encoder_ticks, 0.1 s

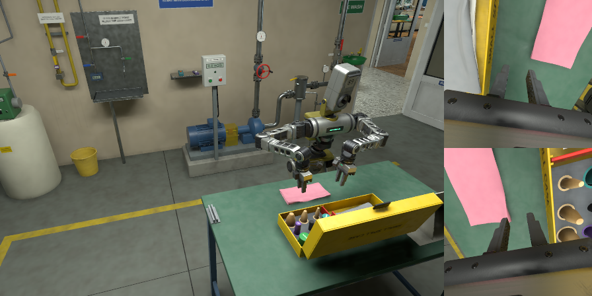R joints 101 71 -90 93 -80 99 -67, 430 -386 136, -1 11 -99, 100 1 -1, 31. L joints 95 -16 -81 56 -88 94 -17, 434 -163 134, -1 -10 -100, -100 -1 1, 31. Torso joints 365. Base. Camera 1458 -1076 1037, -84 22 -49, 26 96 -2
3198,2856,1024,3105,1141,3169,1282,31,3128,1867,1129,2684,1044,3117,1852,31,365,0,0,2048

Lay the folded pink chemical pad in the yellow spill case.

3178,2893,1015,3132,1138,3168,1271,31,3105,1849,1122,2697,1051,3109,1883,31,365,0,0,2048
